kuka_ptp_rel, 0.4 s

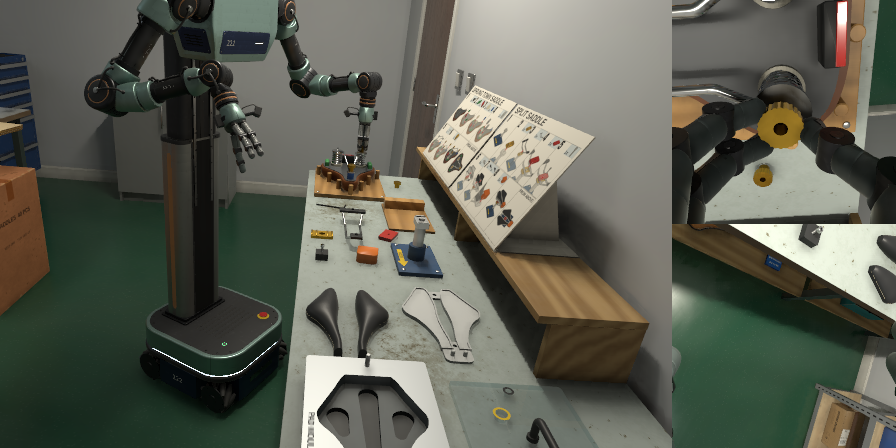R joints -28 26 143 7 -81 53, 380 -299 208, 55 -11 -83, 68 -51 52, 126, tips 0 -75 146, 12 74 147, -12 74 147. L joints -5 37 113 38 -102 -54, 388 377 136, 1 0 -100, -38 92 0, 16, tips 0 17 145, 12 -19 147, -12 -13 145. Torso joints 858. Base. Camera 1164 -1299 557, -42 83 -38, 87 49 9

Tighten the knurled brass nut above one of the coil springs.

R: PTP_REL {A1 -0.15, A2 0.01, A3 0.14, A4 -0.08, A5 0.02, A6 0.05}
L: PTP_REL {A1 -0.22, A2 0.32, A3 0.03, A4 0.44, A5 0.28, A6 -10.21}
L: GRIP(0.2)
L: SET_index({index_x 0.0, index_y 0.8, index_z -1.0})
L: SET_middle({middle_x 0.0, middle_y -2.0, middle_z 1.1})
